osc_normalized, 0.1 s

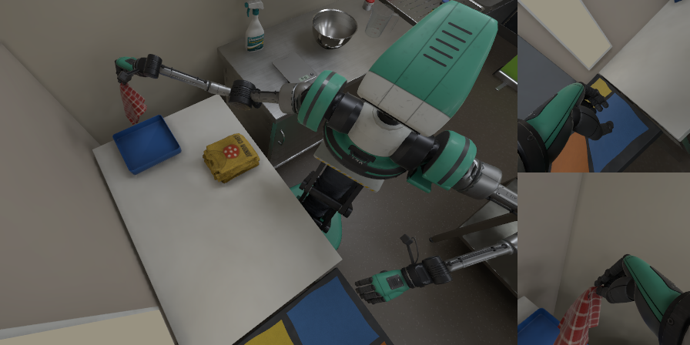R 281 -937 1133, 25 -40 -88, -16 -91 37, 0, tips 15 39 125, 26 49 125, 4 50 126, -13 47 121, -27 49 109. L 390 236 1009, 20 -15 -97, -76 60 -25, 29, tips 15 -25 124, 21 -68 126, 4 -69 125, -13 -69 122, -27 -70 109. Base. Camera 639 -79 1916, -38 -21 -90, -56 83 5

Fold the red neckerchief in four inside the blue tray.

[0.000, 0.004, -0.064, 0.000, 0.000, 0.000, 1.00, 0.000, 0.000, 0.000, 0.000, 0.000, 0.000, 0.000, 0.000, 0.000, 0.000, 0.000, 0.000, 0.000, 0.000, 0.000, 0.000, 0.000, 0.000, 0.000, 0.000, 0.000, 0.39, 0.000, 0.000, 0.000, 0.000, 0.000, 0.000, 0.000, 0.000, 0.000, 0.000, 0.000, 0.000, 0.000, 0.000, 0.000, 0.000, 0.000, 0.000]
